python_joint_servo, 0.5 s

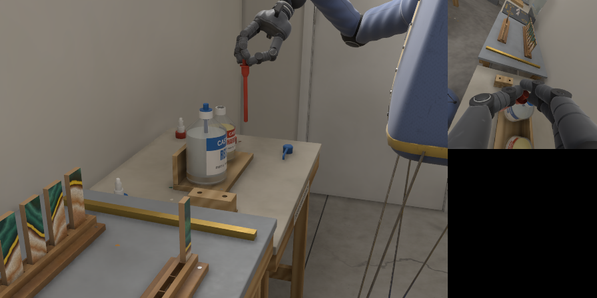R joints 56 54 -40 141 -65 -2 156, 571 -44 383, 25 78 -58, 92 1 40, 0, tips 0 -10 176, 15 4 176, -15 20 178. Torso joints 675. Base. Camera 75 1331 667, 36 -86 -36, -92 -38 0
arm.servo_j([0.982, 0.943, -0.691, 2.459, -1.127, -0.031, 2.726])
arm.gripper.move(0.000)
arm.move_thumb(0.000, -0.010, 0.176)
arm.move_index(0.015, 0.004, 0.176)
arm.move_middle(-0.015, 0.020, 0.178)
torso.move(0.675)
base.move(0.000, 0.000, 0.000)

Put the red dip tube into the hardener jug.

arm.servo_j([0.956, 1.086, -0.598, 2.351, -1.083, 0.023, 2.710])
arm.move_thumb(0.000, -0.007, 0.175)
arm.move_index(0.015, 0.006, 0.177)
arm.move_middle(-0.015, 0.013, 0.176)
